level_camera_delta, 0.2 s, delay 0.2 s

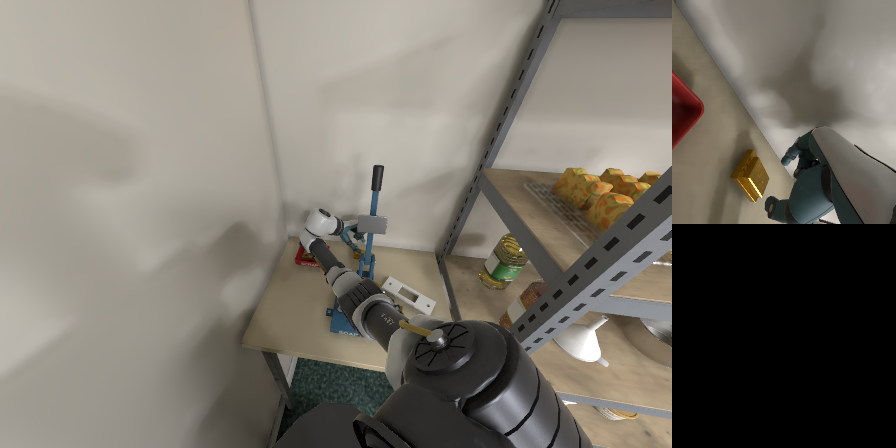R 99 596 618, 63 74 -24, 35 0 94, 28, tips 15 17 124, 15 76 125, 6 44 75, -10 40 66, -21 39 60. Base. Head -44 38. Camera 658, 1 63 78, 100 -1 0

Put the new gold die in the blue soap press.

R510526497500500500498t500501500i500499500m500500499r500500500l500500500 B500500500
